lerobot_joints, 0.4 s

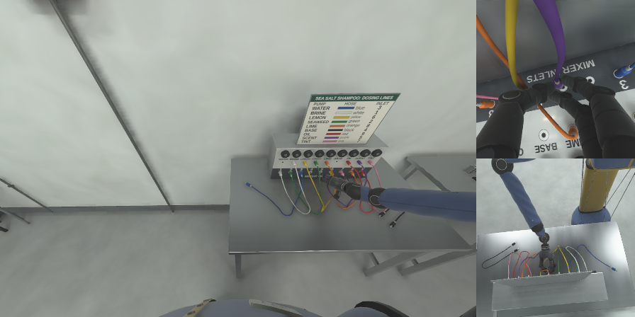R joints 74 73 -123 99 13 -26 22, 800 -597 938, 82 -1 -58, 19 95 26, 0, tips 0 -12 175, 15 19 179, -15 -3 174. Torso joints 924. Base. Camera 138 -11 1745, 73 -1 -68, -1 -100 -1
{"j1.pos": 74.5, "j2.pos": 72.9, "j3.pos": -122.5, "j4.pos": 98.9, "j5.pos": 12.7, "j6.pos": -25.5, "j7.pos": 22.2, "grip.pos": 0, "thumb_x.pos": 0.0, "thumb_y.pos": -12.0, "thumb_z.pos": 175.0, "index_x.pos": 15.2, "index_y.pos": 19.2, "index_z.pos": 178.7, "middle_x.pos": -15.2, "middle_y.pos": -3.3, "middle_z.pos": 174.4, "t1.pos": 923.8, "forward.pos": 0.0, "left.pos": 0.0, "turn_left.pos": 0.0}

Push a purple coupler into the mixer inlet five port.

{"j1.pos": 74.4, "j2.pos": 72.3, "j3.pos": -122.3, "j4.pos": 98.3, "j5.pos": 12.3, "j6.pos": -24.9, "j7.pos": 22.4, "grip.pos": 0, "thumb_x.pos": 0.0, "thumb_y.pos": 9.9, "thumb_z.pos": 163.4, "index_x.pos": 15.2, "index_y.pos": -4.9, "index_z.pos": 168.9, "middle_x.pos": -15.2, "middle_y.pos": -14.3, "middle_z.pos": 168.2, "t1.pos": 923.8, "forward.pos": 0.0, "left.pos": -0.1, "turn_left.pos": 0.0}
